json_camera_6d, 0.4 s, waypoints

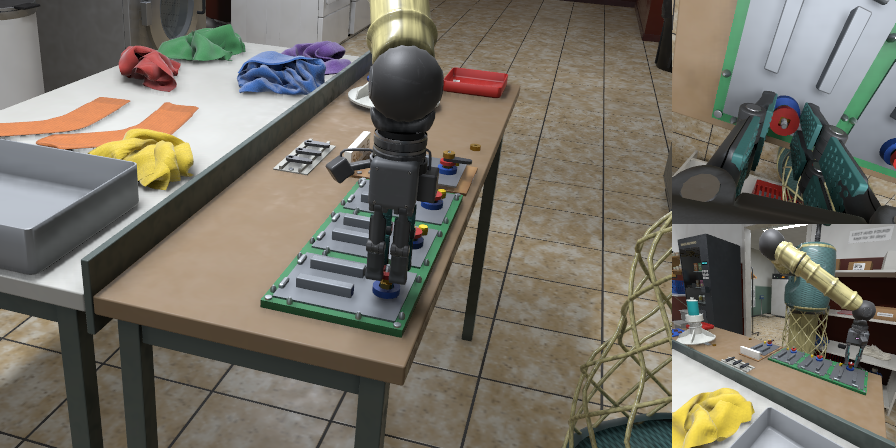R 68 48 985, -5 90 42, 23 -40 89, 26. Camera 515, 5 -90 -42
{"arm": {"position": [0.068, 0.048, 0.985], "rotation": [-0.972, -0.142, 0.186, 0.228, -0.404, 0.886], "gripper": 0.026}}

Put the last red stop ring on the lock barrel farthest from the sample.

{"arm": {"position": [0.067, 0.057, 0.990], "rotation": [-0.972, -0.143, 0.186, 0.228, -0.402, 0.887], "gripper": 0.000}}
